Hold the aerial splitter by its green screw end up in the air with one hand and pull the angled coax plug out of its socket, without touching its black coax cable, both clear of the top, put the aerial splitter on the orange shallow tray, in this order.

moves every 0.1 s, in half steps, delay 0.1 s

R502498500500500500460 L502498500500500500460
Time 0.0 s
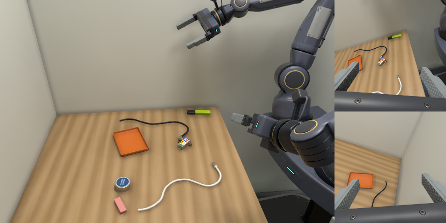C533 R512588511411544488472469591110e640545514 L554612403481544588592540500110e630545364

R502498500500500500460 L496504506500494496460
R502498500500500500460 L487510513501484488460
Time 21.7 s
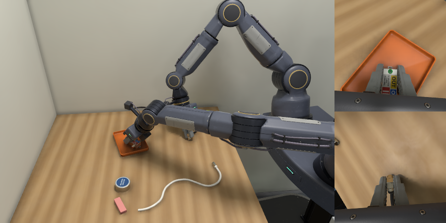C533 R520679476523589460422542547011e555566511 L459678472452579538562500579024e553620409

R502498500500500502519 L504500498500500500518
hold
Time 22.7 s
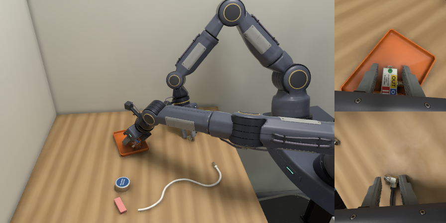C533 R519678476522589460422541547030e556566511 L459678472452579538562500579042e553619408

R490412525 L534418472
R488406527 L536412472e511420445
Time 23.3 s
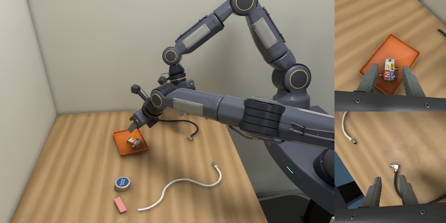C533 R516656483522589460422541547030e566557513 L467658466451579538562500579042e555600394

hold
hold
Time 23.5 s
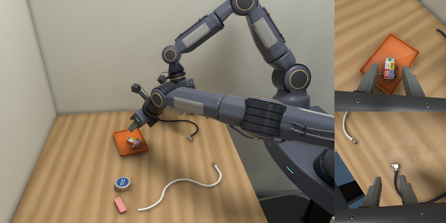C533 R515656483522589460422541547030e566557513 L467658465452579538562500579042e555599393

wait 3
L502496498
hold
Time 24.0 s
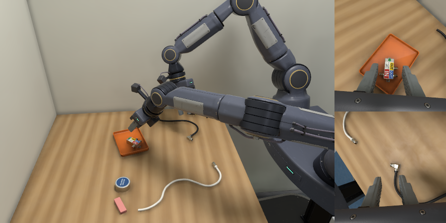C533 R515656483522589460422541547030e566557513 L467657466452579538562500579042e555599394

hold
hold
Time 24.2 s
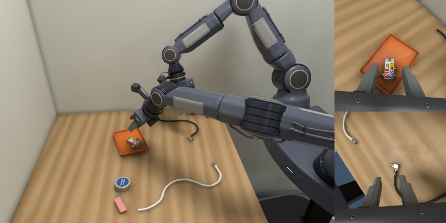C533 R515656483522589460422541547030e566557513 L467657466452579538562500579042e555599393

hold
hold
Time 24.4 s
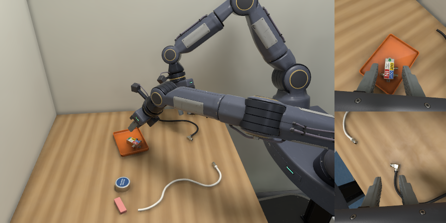C533 R515656483522589460422541547030e566557513 L467657466452579538562500579042e555599393

hold
hold
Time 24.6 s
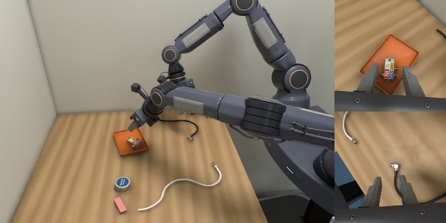C533 R515656483522589460422541547030e566557513 L467657466452579538562500579042e555599393

hold
hold
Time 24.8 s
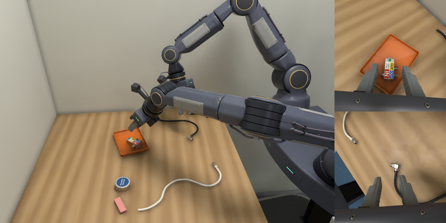C533 R515656483522589460422541547030e566557513 L467657466452579538562500579042e555599393

done
